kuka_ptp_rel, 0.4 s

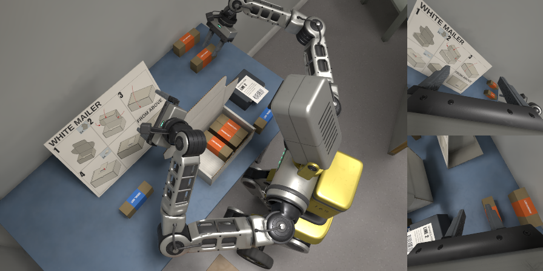R joints 109 62 -98 76 -58 80 -52, 526 -320 153, 23 50 -84, 91 -41 1, 46. L joints 97 35 -44 104 -114 93 72, 509 119 371, 79 -34 -51, -5 -87 49, 110. Torso joints 328. Base. Camera 198 462 1217, 16 -38 -91, -89 -45 3

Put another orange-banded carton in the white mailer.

R: PTP_REL {A1 -8.33, A2 -8.96, A3 1.28, A4 -21.38, A5 5.09, A6 4.41, A7 -18.82}
L: PTP_REL {A1 0.03, A2 0.01, A3 0.01, A4 0.06, A5 0.01, A6 0.04, A7 0.04}
